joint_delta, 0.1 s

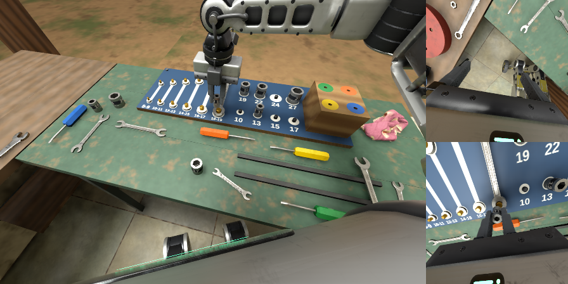R joints 97 29 -99 91 -84 84 -93, 476 -105 76, 1 0 -100, -43 -90 0, 19. L joints 112 85 -84 111 103 -115 29, 328 406 216, 0 0 -100, 0 -100 0, 110. Torso joints 328. Base. Head -12 55. Camera 111 -15 390, 56 -12 -82, -21 -98 0

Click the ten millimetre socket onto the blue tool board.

R508588488549497499460481 L501499501499500498500500 T499 B500500500
